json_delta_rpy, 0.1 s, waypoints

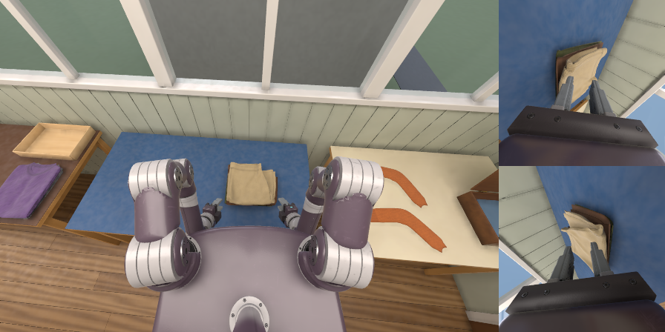R 345 -157 960, 77 23 -59, -61 0 -79, 34. L 344 150 958, 76 -25 -60, 62 -1 78, 32. Base. Head 0 58. Camera 11 0 1851, 53 0 -85, 0 -100 0

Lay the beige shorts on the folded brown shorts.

{"right": {"position": {"x": 0.3, "y": -5.0, "z": 3.2}, "rotation": {"roll": -0.3, "pitch": -0.6, "yaw": 0.2}, "grip": 0.78}, "left": {"position": {"x": -0.1, "y": 3.8, "z": 3.4}, "rotation": {"roll": 0.3, "pitch": -0.7, "yaw": 0.2}, "grip": 0.77}, "base": {"forward": 0.0, "left": -0.3, "turn_left": 0.0}, "head": {"pan": -0.7, "tilt": -0.1}}
